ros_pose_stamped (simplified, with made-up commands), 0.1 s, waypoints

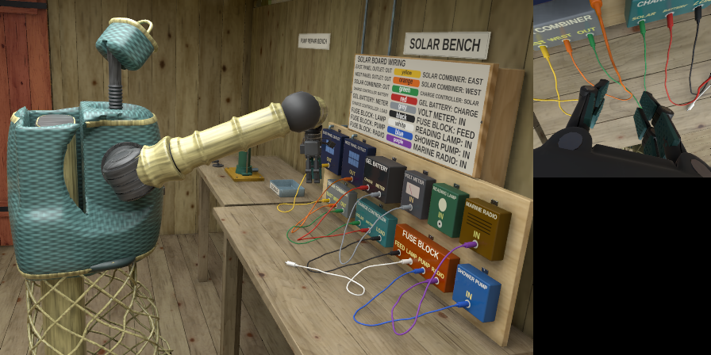R 788 11 240, 9 -6 -99, -57 -82 0, 54. Base. Camera -95 -1675 726, 36 90 -26, 93 -36 5
pose: {position: {x: 0.7885, y: 0.0108, z: 0.2398}, orientation: {x: 0.954, y: -0.296, z: 0.054, w: 0.015}}
gripper: {position: 0.0536}
base: {forward: 0.0000, left: 0.0000, turn_left: 0.000}

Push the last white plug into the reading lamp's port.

pose: {position: {x: 0.7237, y: 0.0109, z: 0.2230}, orientation: {x: 0.844, y: -0.534, z: 0.044, w: 0.028}}
base: {forward: 0.0001, left: 0.0000, turn_left: 0.000}
